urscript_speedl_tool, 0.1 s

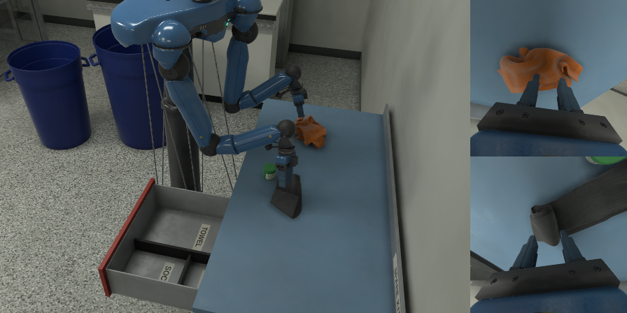R 231 1166 1291, 5 95 -31, 54 24 81, 47. L 347 1148 1783, 26 97 2, -3 -1 100, 37. Base. Camera 1458, 1 63 78, 100 -2 0

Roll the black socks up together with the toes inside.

speedl(in_tool([-0.002, -0.105, 0.016, -0.70, 0.12, -0.05]), a=5) # right
rq_move(104) # right
speedl(in_tool([0.000, 0.000, 0.000, 0.00, 0.00, 0.00]), a=5) # left
rq_move(154) # left
set_base([0.000, 0.000, 0.00])
